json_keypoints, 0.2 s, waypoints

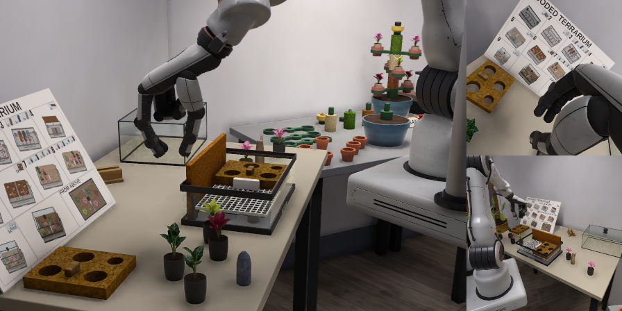R 302 557 211, 0 -3 -100, 83 56 -1, 25, tips 22 43 177, 34 89 178, 9 90 178, -14 58 93, -30 56 85. Base. Camera -567 1185 526, 71 -64 -30, -67 -74 0
{"arm": {"points": [301.3, 560.6, 330.8, 282.9, 544.2, 211.2, 320.5, 569.6, 210.5], "thumb": [21.6, 43.0, 176.5], "index": [33.6, 89.4, 178.1], "middle": [9.1, 90.2, 178.4], "ring": [-14.1, 57.5, 93.4], "little": [-30.2, 55.7, 84.9]}, "base": [0.0, 0.0, 0.000]}

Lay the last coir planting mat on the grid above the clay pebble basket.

{"arm": {"points": [303.1, 609.4, 322.5, 285.2, 594.9, 202.5, 322.8, 620.3, 202.4], "thumb": [21.7, 42.9, 176.5], "index": [33.6, 88.8, 178.1], "middle": [9.1, 90.4, 178.4], "ring": [-14.1, 57.7, 93.3], "little": [-30.6, 55.8, 84.6]}, "base": [0.1, -0.1, 0.000]}
